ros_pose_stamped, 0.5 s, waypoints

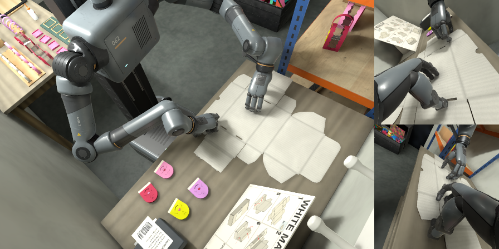R 460 -69 3, 3 5 -100, 51 86 6, 31, tips 16 13 109, 27 78 109, 6 44 75, -13 40 67. L 558 135 19, 1 -1 -100, -21 98 -1, 65, tips 17 -5 123, 27 -87 125, 6 -87 124, -16 -88 121. Base. Camera 741 -409 869, -37 32 -87, 82 55 -15
right_pose: {position: {x: 0.4601, y: -0.0689, z: 0.0027}, orientation: {x: 0.263, y: 0.964, z: 0.029, w: 0.007}}
right_gripper: {position: 0.0312}
right_thumb: {thumb_x: 0.0162, thumb_y: 0.0131, thumb_z: 0.1088}
right_index: {index_x: 0.0268, index_y: 0.0778, index_z: 0.1089}
right_middle: {middle_x: 0.0056, middle_y: 0.0438, middle_z: 0.0750}
right_ring: {ring_x: -0.0131, ring_y: 0.0400, ring_z: 0.0671}
left_pose: {position: {x: 0.5584, y: 0.1352, z: 0.0186}, orientation: {x: -0.105, y: 0.994, z: -0.003, w: 0.006}}
left_gripper: {position: 0.0653}
left_thumb: {thumb_x: 0.0170, thumb_y: -0.0049, thumb_z: 0.1235}
left_index: {index_x: 0.0272, index_y: -0.0866, index_z: 0.1248}
left_middle: {middle_x: 0.0056, middle_y: -0.0866, middle_z: 0.1245}
left_ring: {ring_x: -0.0162, ring_y: -0.0878, ring_z: 0.1211}
base: {forward: 0.0000, left: 0.0000, turn_left: 0.000}

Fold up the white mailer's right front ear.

right_pose: {position: {x: 0.4626, y: -0.0584, z: 0.0265}, orientation: {x: 0.264, y: 0.964, z: 0.033, w: 0.006}}
right_gripper: {position: 0.0276}
right_thumb: {thumb_x: 0.0185, thumb_y: 0.0171, thumb_z: 0.1068}
right_index: {index_x: 0.0266, index_y: 0.0781, index_z: 0.1087}
right_middle: {middle_x: 0.0056, middle_y: 0.0438, middle_z: 0.0742}
right_ring: {ring_x: -0.0130, ring_y: 0.0399, ring_z: 0.0667}
left_pose: {position: {x: 0.5584, y: 0.1365, z: 0.0074}, orientation: {x: -0.105, y: 0.994, z: -0.002, w: -0.001}}
left_gripper: {position: 0.0636}
left_thumb: {thumb_x: 0.0164, thumb_y: -0.0089, thumb_z: 0.1240}
left_index: {index_x: 0.0270, index_y: -0.0870, index_z: 0.1249}
left_middle: {middle_x: 0.0056, middle_y: -0.0874, middle_z: 0.1245}
left_ring: {ring_x: -0.0164, ring_y: -0.0879, ring_z: 0.1211}
base: {forward: 0.0001, left: 0.0000, turn_left: 0.001}
